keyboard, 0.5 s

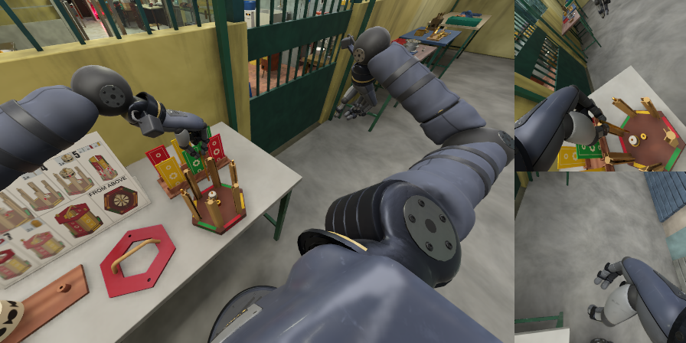R 303 320 548, -29 95 9, 93 26 28, 36, tips 15 21 124, 24 72 125, 6 72 125, -10 40 66, -21 39 60. L -156 314 343, 1 100 2, -70 3 -71, 0, tips 15 -38 124, 17 -56 125, 6 -43 71, -10 -40 63, -21 -40 57. Base. Camera 596, 0 75 66, 100 0 0

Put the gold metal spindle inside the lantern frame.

L> d8 f62 s6 k1 e4
